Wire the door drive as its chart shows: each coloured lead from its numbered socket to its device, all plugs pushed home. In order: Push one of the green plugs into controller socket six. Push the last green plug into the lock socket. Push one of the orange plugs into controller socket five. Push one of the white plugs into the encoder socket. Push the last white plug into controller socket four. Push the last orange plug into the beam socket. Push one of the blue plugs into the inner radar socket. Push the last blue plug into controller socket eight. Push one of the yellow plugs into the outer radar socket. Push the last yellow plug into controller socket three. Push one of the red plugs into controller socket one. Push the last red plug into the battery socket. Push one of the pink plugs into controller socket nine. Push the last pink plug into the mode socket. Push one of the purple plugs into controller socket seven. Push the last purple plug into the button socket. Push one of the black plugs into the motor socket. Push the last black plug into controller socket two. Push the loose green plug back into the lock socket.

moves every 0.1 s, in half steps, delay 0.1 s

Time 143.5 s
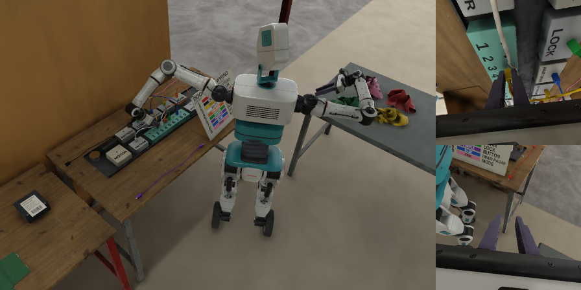C545 R677816687428565524532500595031e718784597 L430854640537581546423500563014e452760653

hold
hold
L500514500
L500524500
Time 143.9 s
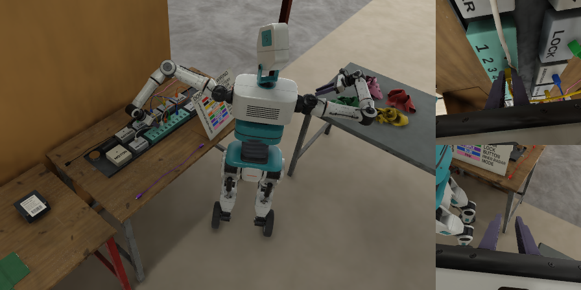C545 R677816687428565524532500595031e718784597 L430855640537581546423500563014e451760653

L500526498
L500518498
L500510498
L500502498
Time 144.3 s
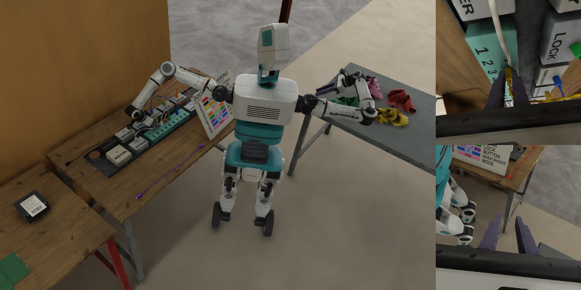C545 R677817687428565524532500595031e718784597 L430856640538580546423500564014e451761652

hold
L500500498
hold
hold
L500500498500500500510
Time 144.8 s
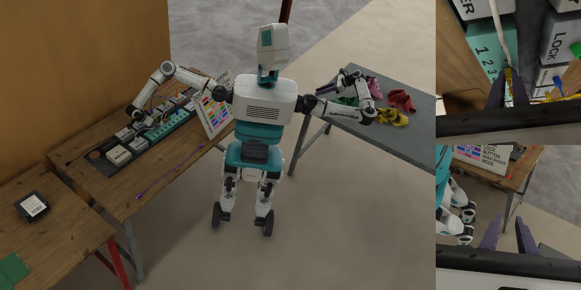C545 R677816687428565524532500595031e718784597 L430856641537581546423500563014e451761653

L500500498500500500508
hold
hold
L500500502
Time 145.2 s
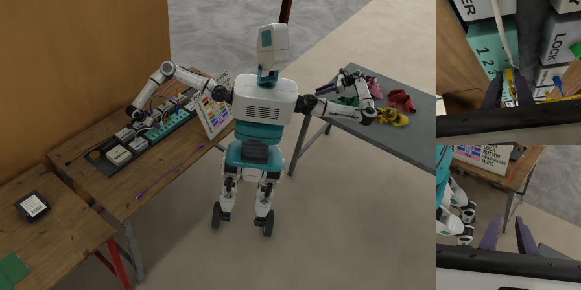C545 R676816687428565524532500595031e718784597 L430856640537581546423500563022e451761652

hold
hold
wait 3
R499508494500504502500 L489478488
R497520484501508504500 L479454474498500500509
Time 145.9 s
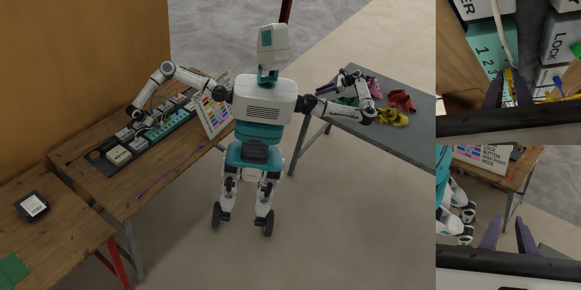C545 R676817687428565525532500595031e718784596 L430856640537581546423500563022e451761652

R498540470498520511500e480530441 L473436466494502503500
R501558461491532518500e470536418 L473428465489502508500
R508564456481538528500 L479430467478502521500
R514564455470542536500 L489438474466504533500
